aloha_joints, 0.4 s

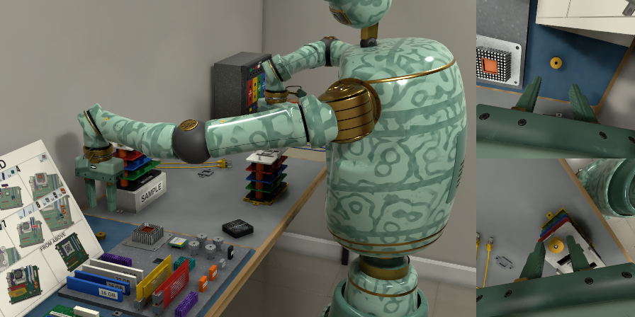R joints 99 53 -94 133 121 -105 51, 368 -197 143, -1 0 -100, -88 48 1, 36. L joints 84 23 -68 43 104 -109 -38, 653 277 85, 1 0 -100, 100 -2 1, 46. Torso joints 292. Base. Camera -159 1404 698, 35 -87 -34, -93 -38 1
[1.465, 0.397, -1.185, 0.751, 1.813, -1.911, -0.669, 0.42, 1.727, 0.931, -1.641, 2.314, 2.104, -1.834, 0.891, 0.33, 0.292, 0.000, 0.000, 0.000]

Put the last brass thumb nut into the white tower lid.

[1.409, 0.390, -1.179, 0.689, 1.744, -1.810, -0.769, 0.42, 1.807, 1.016, -1.617, 2.324, 2.223, -1.886, 0.840, 0.50, 0.292, 0.000, 0.000, 0.000]
